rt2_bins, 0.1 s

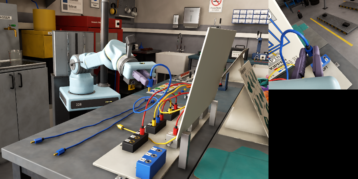R 933 -31 256, 96 11 -27, 11 -99 0, 15. Camera 1506 -349 393, -87 43 -24, 43 90 4

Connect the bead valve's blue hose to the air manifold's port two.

0 136 128 111 128 127 125 253
